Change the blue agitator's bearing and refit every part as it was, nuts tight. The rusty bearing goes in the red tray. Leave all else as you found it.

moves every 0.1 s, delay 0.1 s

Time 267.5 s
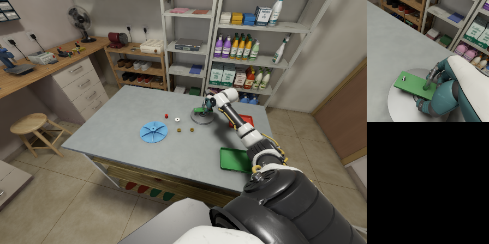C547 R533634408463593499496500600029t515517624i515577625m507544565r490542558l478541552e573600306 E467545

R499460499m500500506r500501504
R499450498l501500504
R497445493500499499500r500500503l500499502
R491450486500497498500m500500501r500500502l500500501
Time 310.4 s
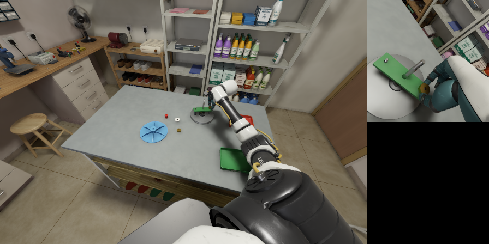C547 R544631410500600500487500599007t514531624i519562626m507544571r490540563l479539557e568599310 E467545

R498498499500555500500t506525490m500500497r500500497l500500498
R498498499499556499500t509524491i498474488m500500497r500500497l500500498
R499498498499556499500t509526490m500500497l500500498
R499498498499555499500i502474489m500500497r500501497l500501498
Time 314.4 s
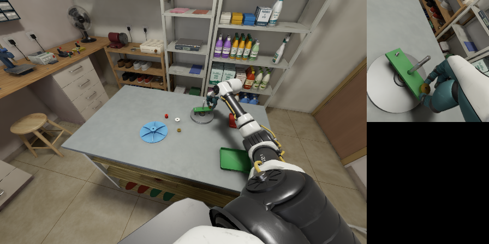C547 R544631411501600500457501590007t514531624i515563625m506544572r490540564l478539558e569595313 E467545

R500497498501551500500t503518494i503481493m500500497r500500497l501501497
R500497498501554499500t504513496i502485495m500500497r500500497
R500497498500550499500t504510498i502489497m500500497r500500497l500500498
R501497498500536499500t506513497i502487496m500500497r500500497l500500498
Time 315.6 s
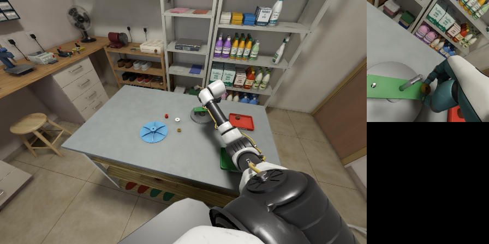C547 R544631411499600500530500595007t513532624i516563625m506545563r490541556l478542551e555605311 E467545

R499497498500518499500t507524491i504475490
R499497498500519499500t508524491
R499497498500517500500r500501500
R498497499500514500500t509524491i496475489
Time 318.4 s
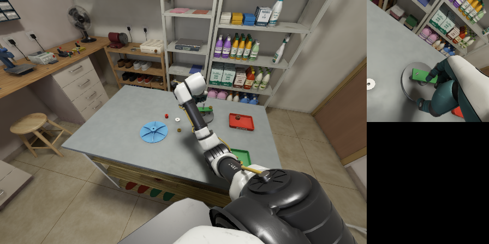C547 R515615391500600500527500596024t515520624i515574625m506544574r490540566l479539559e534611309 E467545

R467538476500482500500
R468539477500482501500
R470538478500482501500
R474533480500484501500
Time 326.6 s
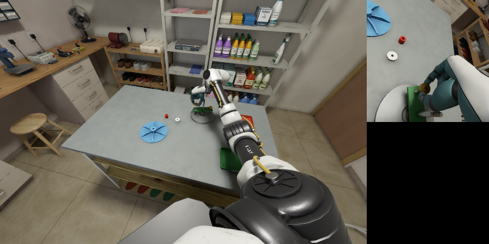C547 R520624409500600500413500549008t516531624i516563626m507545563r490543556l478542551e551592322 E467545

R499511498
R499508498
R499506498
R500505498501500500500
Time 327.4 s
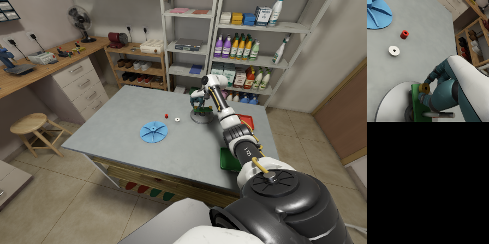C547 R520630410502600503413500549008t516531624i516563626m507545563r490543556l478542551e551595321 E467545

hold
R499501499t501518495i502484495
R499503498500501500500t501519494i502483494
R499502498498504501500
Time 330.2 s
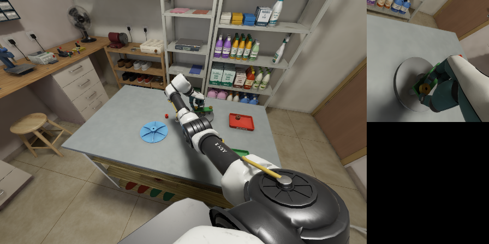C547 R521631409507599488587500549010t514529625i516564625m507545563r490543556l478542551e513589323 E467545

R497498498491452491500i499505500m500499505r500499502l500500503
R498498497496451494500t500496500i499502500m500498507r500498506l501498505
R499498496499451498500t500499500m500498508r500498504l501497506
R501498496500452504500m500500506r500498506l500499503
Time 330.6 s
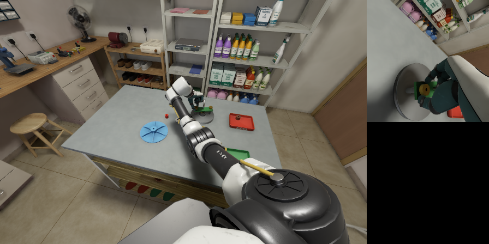C547 R520630409528595487542500591016t514525625i516569625m507544567r490542558l478541554e518600317 E467545

R502497497500454509500m500500502r500499505l500500502
R502497498499457512500m500501502l500500502
R502497498497459514500l501499502
R502497498495460514500r500500501l501499502
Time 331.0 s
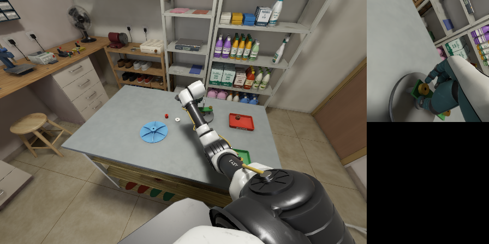C547 R521630409522597504479501598016t515524625i516569625m507543572r490540565l478540558e537609312 E467545

R502498499493458513500
R501498500492456510500
R501497501493457507500
R500497500496460504500m499500501
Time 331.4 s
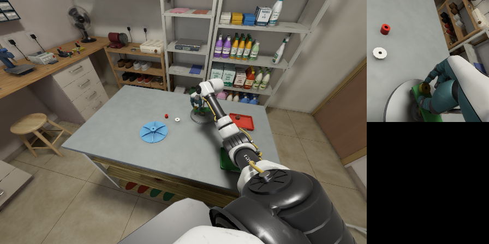C547 R520631409504600502428501570016t515524625i516569625m507544573r490540566l479539560e552600317 E467545

R500498499499463502500
R499498497500474501500m500500501
R499497497
hold
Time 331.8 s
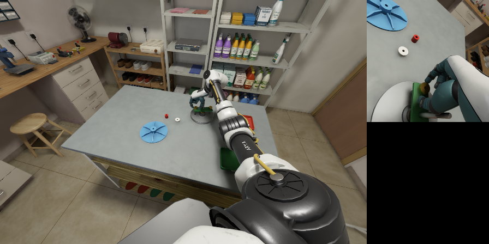C547 R520631409500600500404500527016t515524625i516569625m506543574r490540566l479539560e546588326 E467545

hold
hold
R499498498500504500500t500506500i499495500
R499498498500509500500
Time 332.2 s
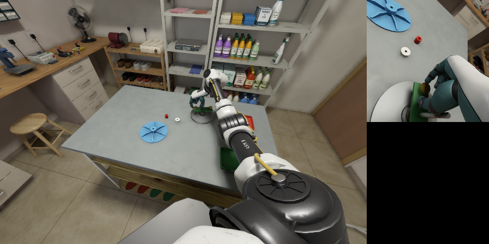C547 R520631409500600500403500525016t515524625i516569625m507543574r490540566l479539560e545587327 E467545

R500498498501520499500t501506500i500495500
R500498498501531499500i501494500
R499498497503540498500i500498499
R498498497505543496500t501508498i501492498m500500499r500500499l500500499
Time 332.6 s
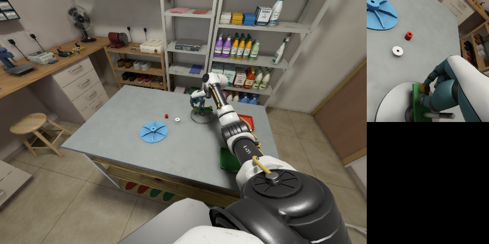C547 R520631409501600500413501549009t515530625i515564626m507543574r490540566l479539560e551594321 E467545

R497499497507543493500t501514495i502486495m500500497r500500497l500500497
R497498498507541490500t502518494i503482494l501500497
R496498499506540488500m500500497r500500497
R496498500504541486500i503482494m500500497r500500497l501501497
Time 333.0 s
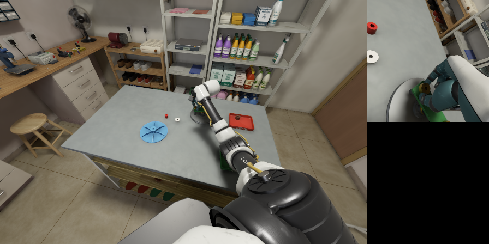C547 R520631409511599505454500589007t514531624i515563625m507544572r490540564l479539557e547606312 E467545

R497498500502542486500i503483494m500500497
R497498501500544488500m500500497r500500497l500500498
R498498501499547493500m500500497r500500497l500500498
R499497501500549499500
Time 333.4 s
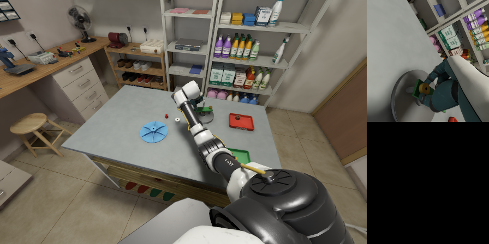C547 R521631409529596496511500599007t514530624i516562625m507544569r490540560l479540554e526607313 E467545

R501497500503551504500m500500497r500501498l500501498
R502496499508552508500
R503496497514551511500t504518495i502484495m500500497r500501498
R502496497515541510500
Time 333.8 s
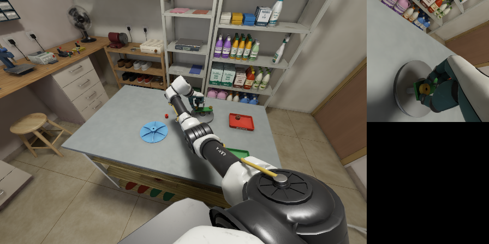C547 R521631409516597484573499569007t513530624i516562625m507544565r491541558l479540552e514592322 E467545

R501496497509523506500t505518495m500501498r499501499l500501499
hold
R500497499
Rt505518494r500502499
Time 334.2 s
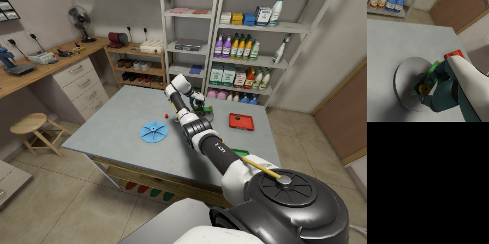C547 R521631409503600494593500537008t513530624i516562625m507545563r490541556l478541551e513590323 E467545

Rt504515496i502487496r500501500
R500497499498497499500t502506499i501495499
R500497500496492498500t500499500i500501500r500499500
R498497501491481496500t500497500i500503500r500499500
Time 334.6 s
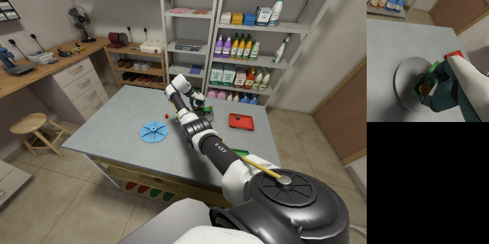C547 R521631409504600493592499539009t514529625i516563626m507545563r490542556l478542551e513589323 E467545

R497497501487469493500t500496500i500505500
R497498500488459490500t501496500i500506500m500500502r500498503l500499501
R497499498491452490500i499504500m500498507r500499506l500498505
R498498496495450493500t501499500m500499508l500499504
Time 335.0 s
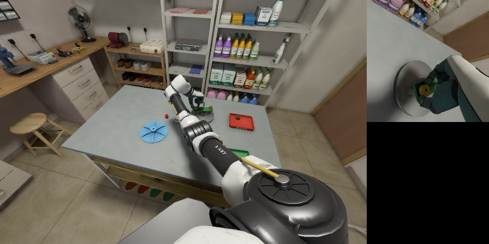C547 R521631409520597484565499576016t514525625i515568626m507545564r490540558l478541552e514592321 E467545

R499497496498451497500m499499507r500500503l500499503
R500498496500453503500m499500502r500500502l501498503
R502498497500454509500i500499500m500500502r500500502l501499503
R502497497499456512500m500500502r500500502
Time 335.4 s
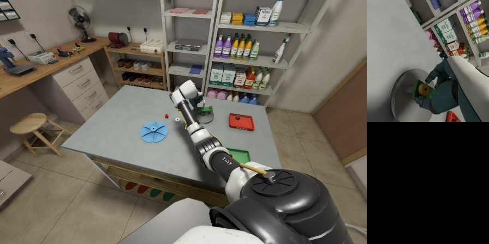C547 R521631409529596499503500600017t514524625i515569626m506543571r490540563l478538557e525606313 E467545

R502496498497458514500r500500502
R501497499495460514500m500500502r500500502l500500502
R502497500493459513500
R501498500491457510500m500501501
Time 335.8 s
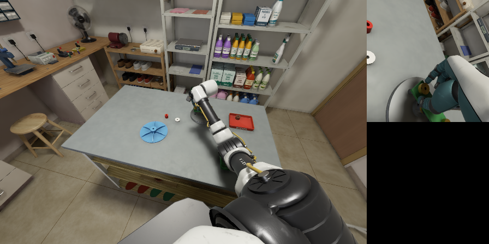C547 R520631409510599505447501585016t514524625i515569626m506543573r490540565l479539559e547606313 E467545

R501497500493456507500
R500497499496459504500
R500497499499462502500
R499497498500473501500
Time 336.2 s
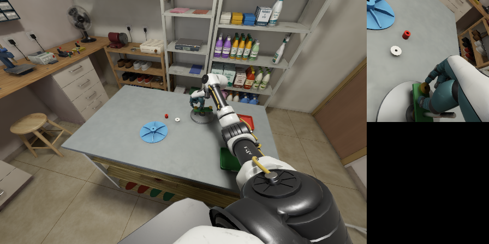C547 R520631409501600500409501542017t514524625i515569626m506544574r490540566l479539560e550594322 E467545

R499497497500487501500
R500498497
hold
hold
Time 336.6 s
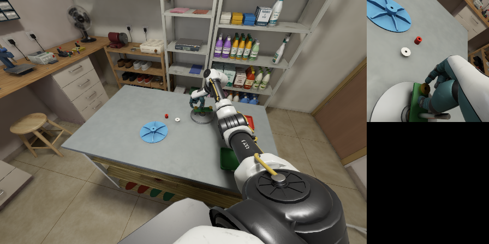C547 R520631409500600500403500525017t514524625i515569626m506544574r490540566l479539560e545587327 E467545

R500498498500504499500t500507500i500494500
R499498498501509499500
R500499498501520500500t500507500i500493500
R500498498501531500500t501501500i501493500
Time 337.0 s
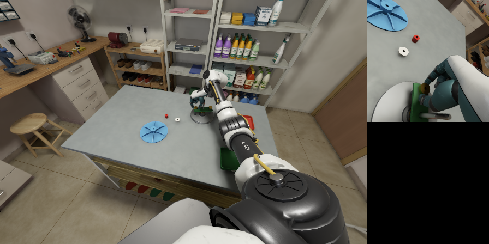C547 R520631409501600500406501533010t514529625i515564626m506544574r490540566l479539560e547589325 E467545

R500498497503540498500t501507498i501493498l500500499
R499499497505544496500t502514495i502487495m500500497r500500497l501500498
R497499497506544493500t502519494i503482493l501500497
R497498498507541490500m500500497r500500497
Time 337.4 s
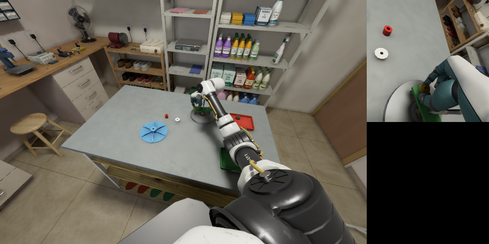C547 R520631409505600503437501578007t515531624i515563626m506544573r490540564l479539558e552601316 E467545

R496498499506539487500t502517495i503482494m500500497r500500497l501501497
R496498499504540486500m500500497r500500497
R497499500502542485500m500500497r500500497l500500498
R497498500501545488500m500500497r500500497l500500498
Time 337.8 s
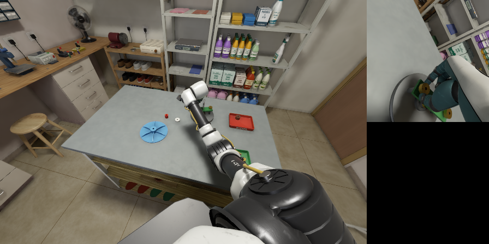C547 R520631409523597502488501599007t514531624i515563625m507544569r490540561l479540555e537609311 E467545

R498498501500547493500
R500497501501550499500m500500497r500501497l500501498
R501497500503551504500
R502497499508552508500i503484494m500500497
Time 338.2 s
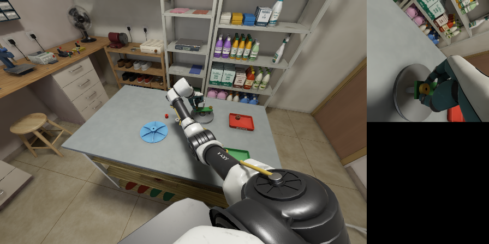C547 R521631409525596486552500586008t514530625i515562625m507544566r490541558l479540553e518600317 E467545

R503496497514551511500t504518494r499501499l500501499
R503496496515541510500
R501497497509523506500
R500497498t505518494m500501499r500502499l500501499
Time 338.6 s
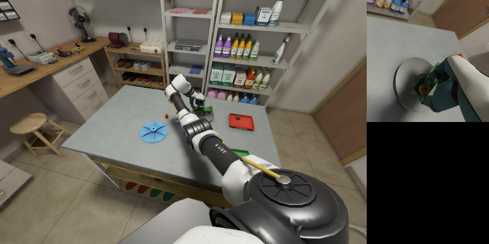C547 R521631409503600493592499540007t513530624i516562625m507544563r490542557l478541552e513590323 E467545

hold
hold
R499497500498496499500t503510497i501491497
R499497500495490498500t500501500i500499500r500499500
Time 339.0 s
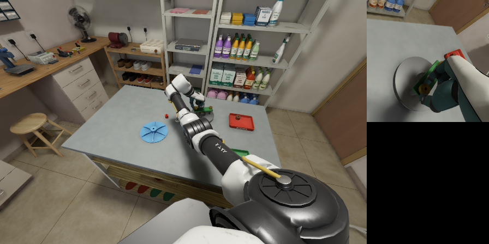C547 R521631409503600494593500537008t514530624i516562625m507545563r490543556l478542551e513590323 E467545

R498497501491479495500t500498500i500502500l500500501
R498497501488468492500t500496500i500504500
R497497500488458490500t500495500i500505500m500499503r500499502l500499502
R497498498491453490500t501496500m500499506r500497503l500499502
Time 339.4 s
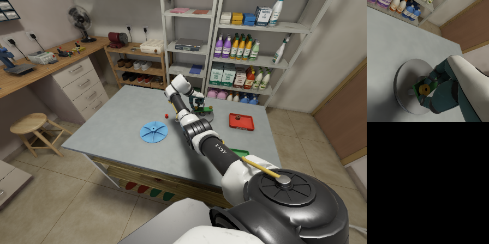C547 R521631409514598484576500565013t514527624i516565625m507545563r490542556l478542551e513590322 E467545

R498498496495451493500t501499500r500499506l501498505
R499498496498451498500i499501500m500500506r500499504l501499504
R500498496500452504500t501501500m499500506r500500503l501500502
R502498497501454509500m500500502r500500502l500500502
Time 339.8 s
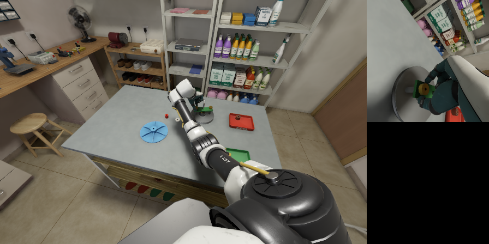C547 R521630409530595494518501598016t514525624i515568626m507544570r490540562l478540556e522604315 E467545

R502497498499456512500m500500502r500500502
R502496498497458514500m500500502r500500502
R501497499494460514500r500500502l500500502
R501498499492458513500r500500502
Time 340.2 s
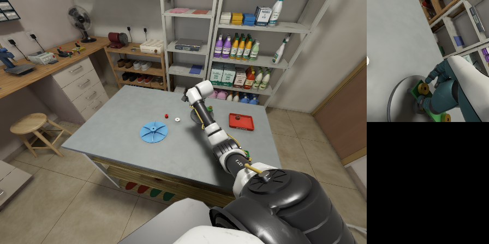C547 R520630409514599506458501591016t515525624i515569626m506544573r490540564l478540558e543608312 E467545

R501498500492456510500r500500502l501500501
R501497500494457507500l501499501
R500497499496459504500
R500497499499462502500
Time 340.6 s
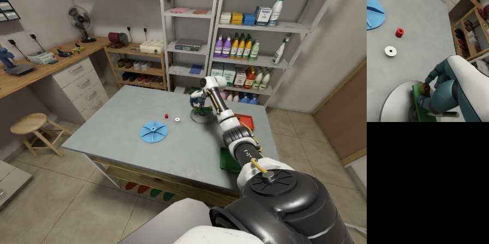C547 R520631409501600500415501552016t515525624i515569626m506544574r490540566l479539560e551597319 E467545

R499497498500475501500
hold
R500498497500498500500
hold
